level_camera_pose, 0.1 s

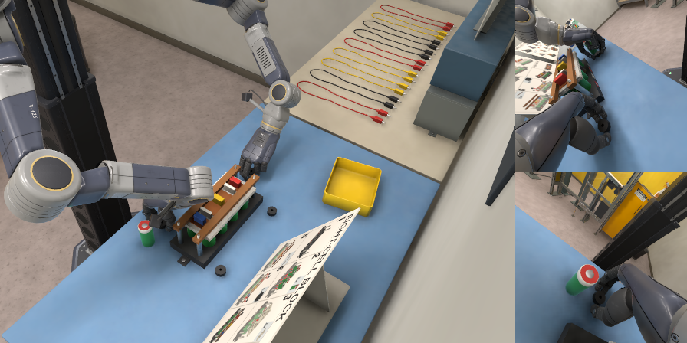R -194 874 628, 0 100 0, -83 0 56, 26, tips 15 26 124, 24 66 125, 6 67 125, -10 43 56, -22 42 51. L 30 874 815, 0 100 0, 56 0 83, 26, tips 15 -26 124, 24 -68 125, 6 -67 125, -10 -43 56, -22 -41 51. Base. Camera 889, 4 73 68, 100 -5 0
R451719407500600500417500556026t500500500i500500500m500500500r500500500l500500500 L507718454500600500556500583026t500500500i500500500m500500500r500500500l500500500 B500500500

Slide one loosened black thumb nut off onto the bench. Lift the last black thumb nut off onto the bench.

R451719407500600500417500556033t500496500i500504500m500502500r500497505l500498505 L507718454500600500556500583031t500503500i500498500m500498500r500502506l500502505
